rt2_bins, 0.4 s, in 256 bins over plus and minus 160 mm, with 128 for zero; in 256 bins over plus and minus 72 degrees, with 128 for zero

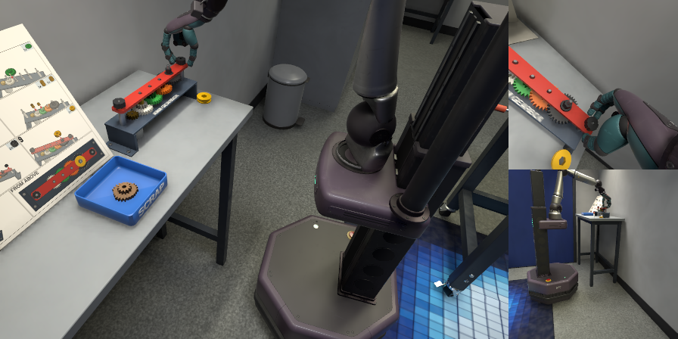R 594 -57 936, -2 -1 -100, 100 -2 -2, 33, tips 15 23 124, 24 71 125, 6 71 126, -10 40 66, -21 39 59. Base. Camera 230 742 1357, 11 -73 -68, -96 -25 10

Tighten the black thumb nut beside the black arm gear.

0 128 128 129 128 128 158 167 128 128 128 128 128 128 128 128 128 128 128 128 128 128 128 128 128 128
